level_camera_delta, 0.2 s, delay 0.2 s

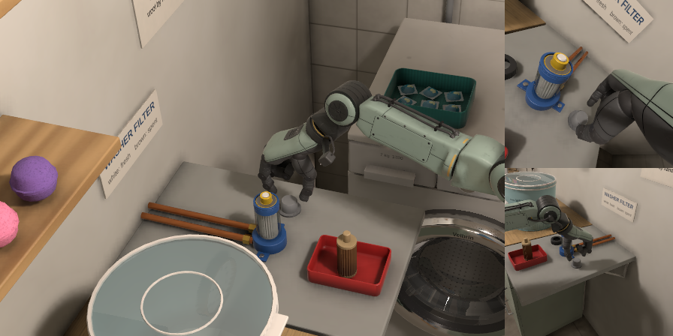R -20 1145 1269, 0 100 0, -93 0 37, 29, tips 20 22 148, 19 89 150, 8 52 89, -13 48 79. Base. Camera 1198, -5 65 76, 100 8 0

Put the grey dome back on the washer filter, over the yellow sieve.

R500525500500500500501t500499501i500500500m500500500r500500499 B500500500
